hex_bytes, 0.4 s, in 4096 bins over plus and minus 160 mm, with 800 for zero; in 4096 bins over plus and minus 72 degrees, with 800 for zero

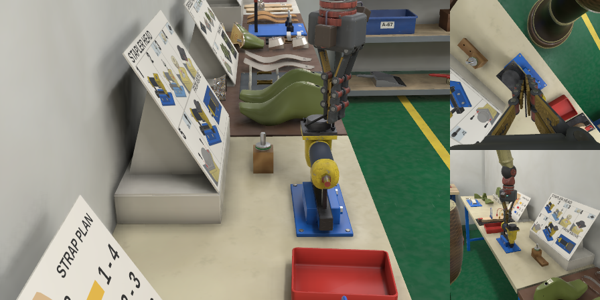R 187 364 1041, -1 100 0, 76 1 -65, 3. Base. Camera 1355, -1 39 92, 100 3 0

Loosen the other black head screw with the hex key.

8188327F78087FE2A0FFF800800800
